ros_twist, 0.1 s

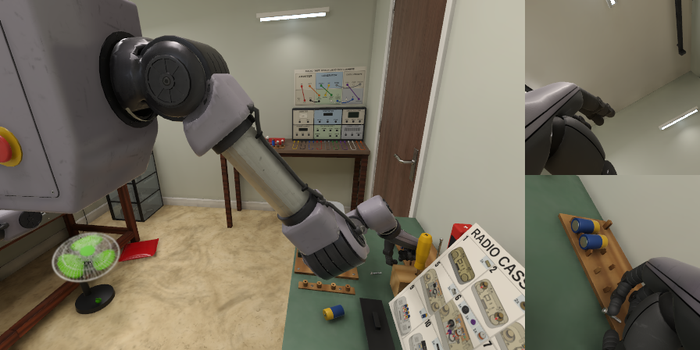R 386 -665 41, -11 -6 -99, 49 -87 -1, 6, tips 15 31 108, 22 62 110, 5 43 74, -11 40 66, -27 37 60. L 311 270 381, 98 -14 -16, -17 -4 -98, 96, tips 15 12 123, 26 -105 124, 5 -106 125, -16 -106 122, -40 -102 103. Base. Camera -321 -391 590, 92 17 -35, 17 -98 -4

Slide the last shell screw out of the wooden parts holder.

right_twist: {linear: {x: 0.001, y: -0.122, z: 0.005}, angular: {x: 0.00, y: 0.01, z: -0.07}}
right_gripper: {position: 0.006}
right_thumb: {thumb_x: 0.000, thumb_y: 0.000, thumb_z: 0.000}
right_index: {index_x: 0.000, index_y: 0.000, index_z: 0.000}
right_middle: {middle_x: 0.000, middle_y: 0.000, middle_z: 0.000}
right_ring: {ring_x: 0.000, ring_y: 0.000, ring_z: 0.000}
right_little: {little_x: 0.000, little_y: 0.000, little_z: 0.000}
left_twist: {linear: {x: 0.000, y: 0.000, z: 0.000}, angular: {x: 0.00, y: 0.00, z: 0.00}}
left_gripper: {position: 0.096}
left_thumb: {thumb_x: 0.000, thumb_y: 0.000, thumb_z: 0.000}
left_index: {index_x: 0.000, index_y: 0.000, index_z: 0.000}
left_middle: {middle_x: 0.000, middle_y: 0.000, middle_z: 0.000}
left_ring: {ring_x: 0.000, ring_y: 0.000, ring_z: 0.000}
left_little: {little_x: 0.000, little_y: 0.000, little_z: 0.000}
cmd_vel: {linear: {x: 0.000, y: 0.000}, angular: {z: 0.00}}
